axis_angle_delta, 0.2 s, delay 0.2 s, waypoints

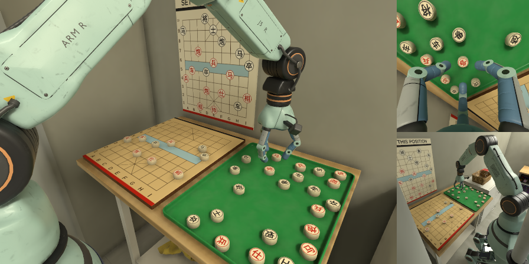R 473 -258 75, 0 0 -100, -22 98 0, 53, tips 0 -35 147, 30 17 146, -30 18 147. Base. Camera -103 -380 413, 76 49 -43, 52 -85 -4

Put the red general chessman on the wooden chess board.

position: 0.0 0.1 -1.9; rotation: -0.09 0.27 0.96 0.9; gripper: 5.4; thumb: 0.0 -0.1 0.0; index: 0.1 0.0 0.0; middle: -0.1 0.0 0.0
base: 0.0 0.0 0.0
